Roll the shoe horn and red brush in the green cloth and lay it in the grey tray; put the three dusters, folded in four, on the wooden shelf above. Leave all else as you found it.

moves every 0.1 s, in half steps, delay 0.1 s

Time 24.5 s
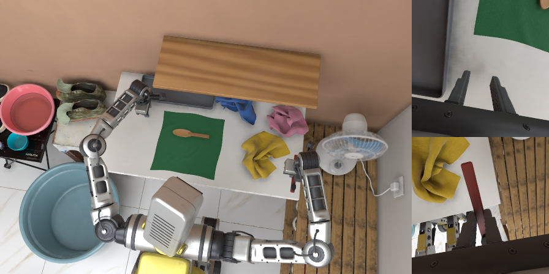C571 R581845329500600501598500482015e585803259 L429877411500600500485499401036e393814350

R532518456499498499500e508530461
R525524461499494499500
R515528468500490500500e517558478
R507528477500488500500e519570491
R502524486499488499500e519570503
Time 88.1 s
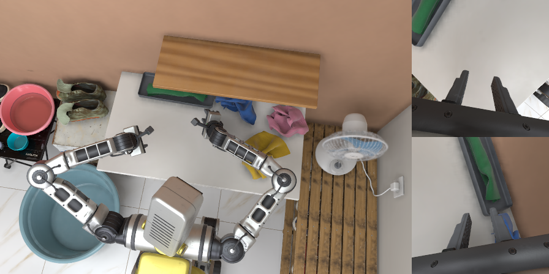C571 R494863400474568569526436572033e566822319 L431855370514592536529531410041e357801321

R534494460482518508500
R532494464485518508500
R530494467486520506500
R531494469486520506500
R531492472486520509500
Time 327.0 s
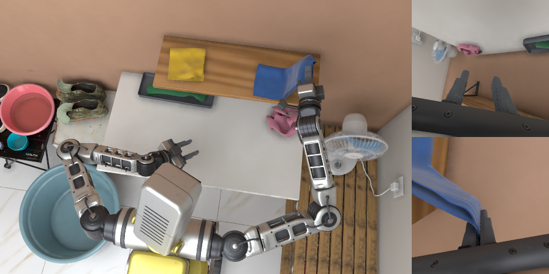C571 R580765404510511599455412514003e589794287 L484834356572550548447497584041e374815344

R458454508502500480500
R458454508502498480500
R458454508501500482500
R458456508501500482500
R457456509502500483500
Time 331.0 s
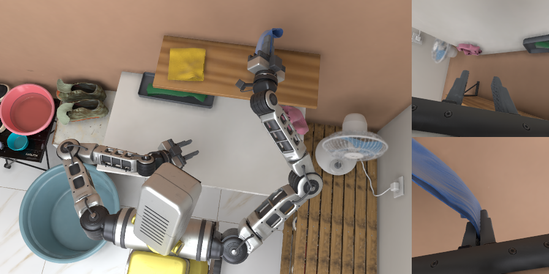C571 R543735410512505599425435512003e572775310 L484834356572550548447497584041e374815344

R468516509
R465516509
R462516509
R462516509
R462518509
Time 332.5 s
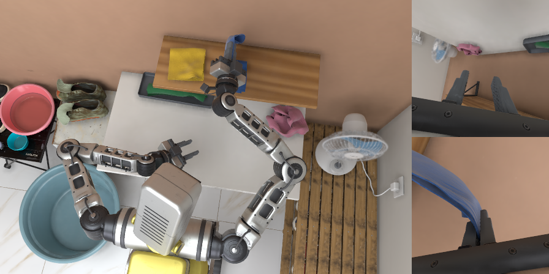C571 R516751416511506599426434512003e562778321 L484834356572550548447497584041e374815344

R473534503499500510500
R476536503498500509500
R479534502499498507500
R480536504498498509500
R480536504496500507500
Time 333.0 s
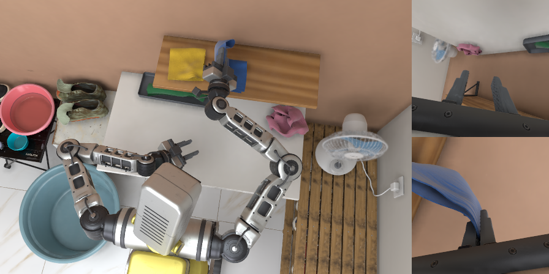C571 R509762417509508599432428512003e560784324 L484834356572550548447497584041e374815344

R482534502496500507500
R486532501496498507500
R492526500497498506500
R493522502497500503500
R494516500497500503500
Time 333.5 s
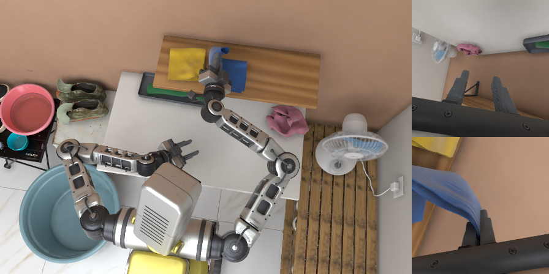C571 R506769417508511599436425513003e559787325 L484834356572550548447497584041e374815344

R497508500
R500502500
hold
hold
hold
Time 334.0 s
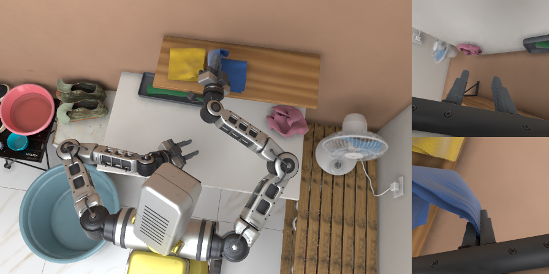C571 R505771417508512599436424514003e558788326 L484834356572550548447497584041e374815344

hold
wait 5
R500502500500500503500
R503506500
R506510500497500506500
R510514501498500509500
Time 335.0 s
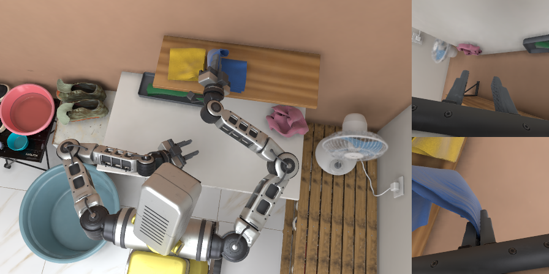C571 R506771417508512599437423514003e559788326 L484834356572550548447497584041e374815344

R513518501498500514500
R518520501498502517500
R521522500497502519500
R521522500494502519500e514508491
R526522502494502522500
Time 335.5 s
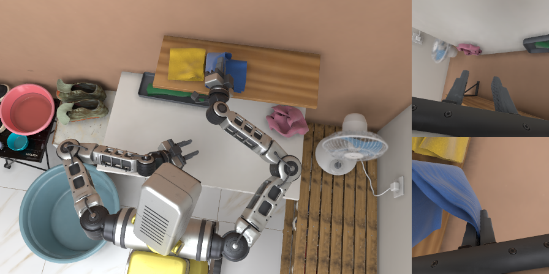C571 R510777417506516598449416517003e561792324 L484834356572550548447497584041e374815344

R527520503494504522500
R528520501494504522500
R528518501493506523500
R528518501494506522500
R530516500495504520500
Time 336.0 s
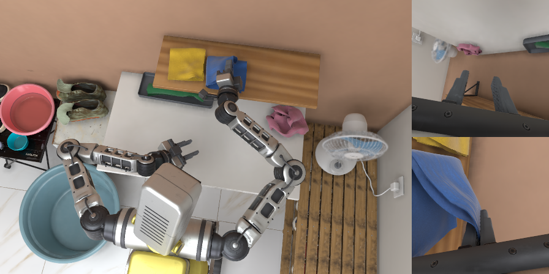C571 R517782418506524597468408524003e565795322 L484834356572550548447497584041e374815344

R530514500495504517500
R525512499495504514500
R521510500498504511500
R516508501498502509500
R510504501497502506500
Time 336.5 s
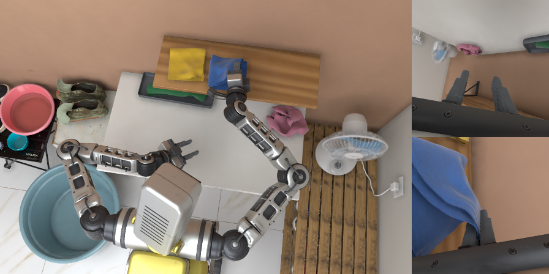C571 R524785418506528596482406528003e568798319 L484834356572550548447497584041e374815344

R507502501
R504500501499500501500
hold
R500500500
hold
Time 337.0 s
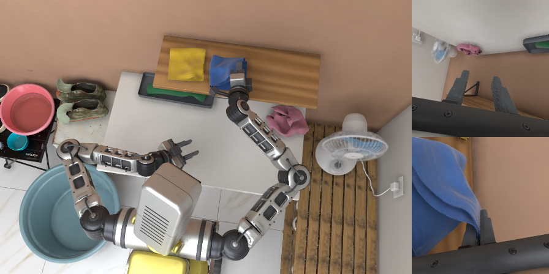C571 R525786418506529595484406530003e569798318 L484834356572550548447497584041e374815344

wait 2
R501502499
R501504499500502503500
R504508496500502506500
R504512496500502506500
R507514493502502507500
R505516491502502507500
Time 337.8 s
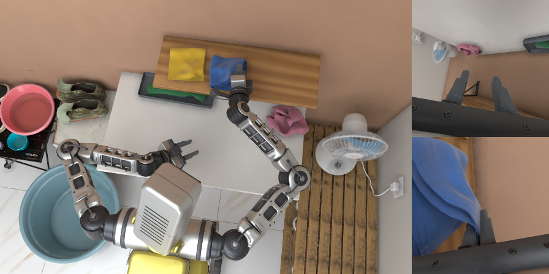C571 R526787417506529595487405530003e570799318 L484834356572550548447497584041e374815344

R504516490502502507500
R502516489503502506500
R504514487506502505500
R501516487506502505500
R502514489506502505500
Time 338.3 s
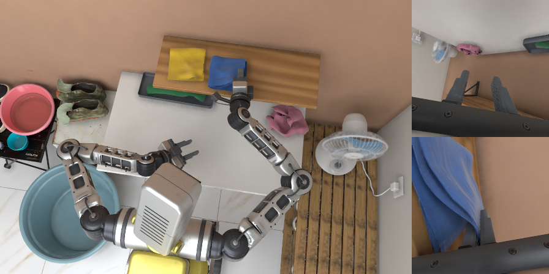C571 R527792414506527596493404527003e572803315 L484834356572550548447497584041e374815344

R501512490506500505500
R501508493504500504500
R501504496503502503500
hold
hold
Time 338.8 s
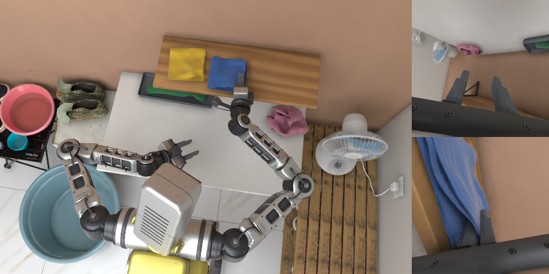C571 R528794412506523597498403523003e574806313 L484834356572550548447497584041e374815344

hold
R500498500500500500510
R499496501500500500508
R500494503
R500494503500500500504
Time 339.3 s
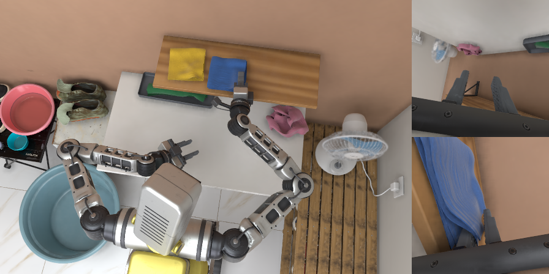C571 R527794412507522597498403523011e574806313 L484834356572550548447497584041e374815344

R500494500
R500494500
hold
hold
hold
R504502498
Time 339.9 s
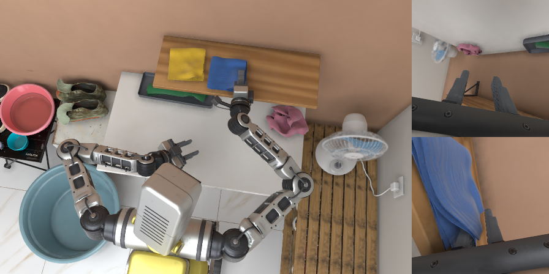C571 R527792412507522597498403523017e574806313 L484834356572550548447497584041e374815344

R510502498
R514500497
R515500495
R515500492
R519502491
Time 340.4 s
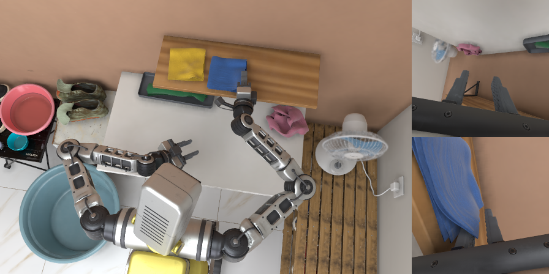C571 R530793411506522597498403523017e575806312 L484834356572550548447497584041e374815344

R521500489
R522500485
R520500481
R519500474
R515498468499498501503
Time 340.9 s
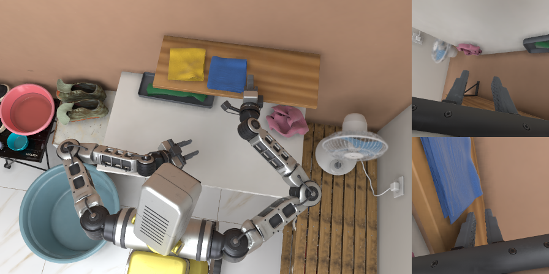C571 R536793407507522597498403523017e579806306 L484834356572550548447497584041e374815344

R516498458494496503500
R513496450489496503503
R511494443486496503500
R510494441486496503500
R513498444487496505500
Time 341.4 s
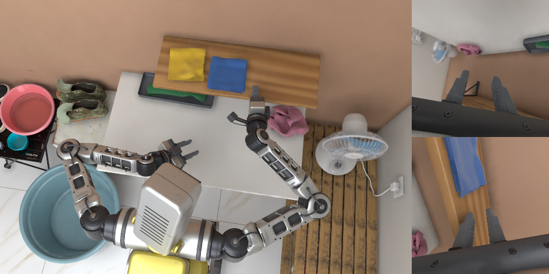C571 R539792394503530595499405530021e585803297 L484834356572550548447497584041e374815344

R513502447487498505503e522480452
R515508448486498506500e516486455
R513512450488500508500e515490457
R513516455488500508500
R512512463490500508500
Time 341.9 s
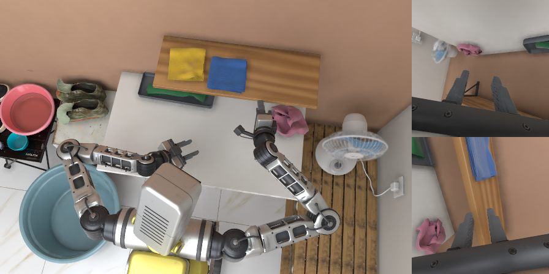C571 R543793380499541591504409541024e590800285 L484835356572550548447497584041e374815344

R509508473493500505500
R505506483494500503500
R501504493
hold
hold
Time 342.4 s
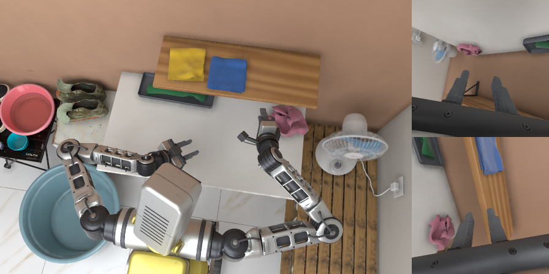C571 R545795375498545589507411545024e592799278 L484834356572550548447497584041e374815344

R501506499499502501500
R503512497497504503503
R504522493495504509500
R505534488492506512500
R508546485488510516500
R510556483485512519500
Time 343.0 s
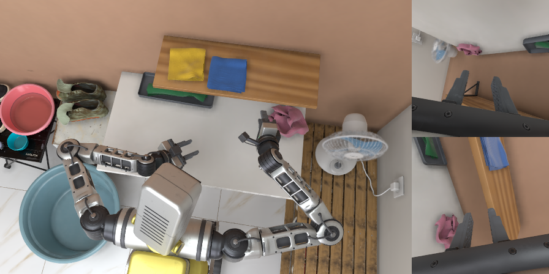C571 R545800373498549587514414548027e592800276 L484834356572550548447497584041e374815344

R510562483484516521500
R512566484484518523503
R512566487484518523500
R512562490485518522500
R512558492488520522500
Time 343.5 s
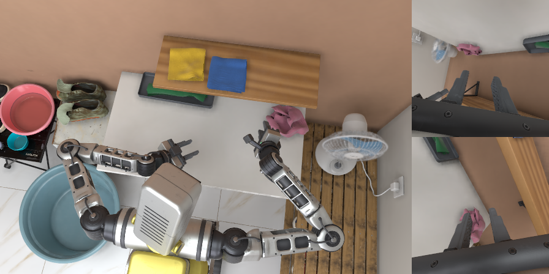C571 R548816369499560580538426556030e593801271 L484834356572550548447497584041e374815344

R514558494490522523500
R514556497491522522500
R514552499492522520504
R514550502494524522500
R515550508495524523500
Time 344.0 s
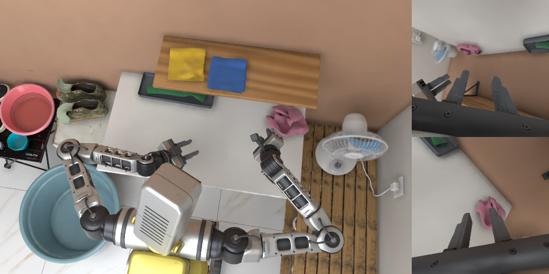C571 R552831368502567574562441552034e593803269 L484834356572550548447497584041e374815344

R516550512495526523500
R515548516497526524503
R515544519498526523500
R517542520498526523500
R515542525498526523500e495512520
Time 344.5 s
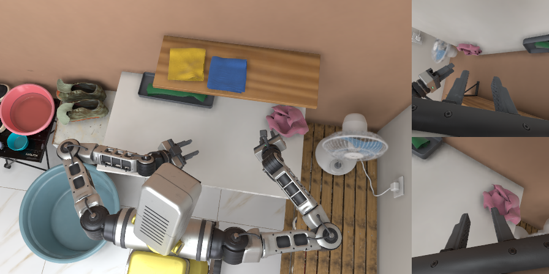C571 R556844371504571571584459536037e593807271 L484834356572550548447497584041e374815344

R517540526497526521500
R515536528498524520500
R516536530497524519503
R516532533497522516500
R514530535497520516500
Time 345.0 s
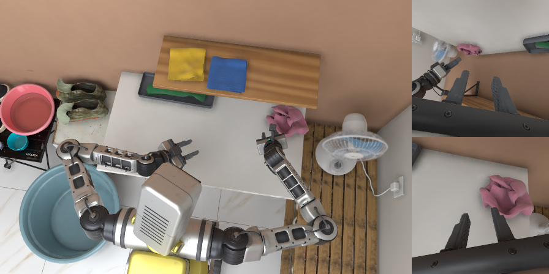C571 R560855379506573568596478516040e591812278 L484834356572550548447497584041e374815344

R516528542497520516500
R515526552495520514500
R517522561494518513500
R517520567492518512500
R516520569493516510500
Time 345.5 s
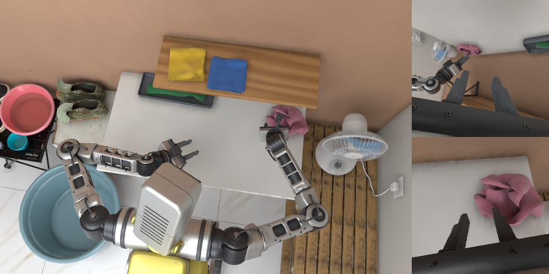C571 R565863391507577563600492498040e586818289 L484834356572550548447497584041e374815344

R514516564495514509500
R514512556495510506500
R511508545496508504500
R507506531497506503500
R504502520
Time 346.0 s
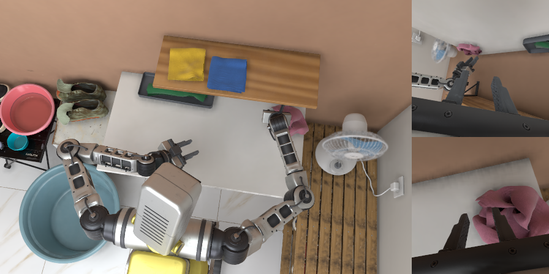C571 R568867407508582557599499487040e577821305 L484834356572550548447497584041e374815344

hold
hold
hold
R501502501500502497500
R502504504497506494500
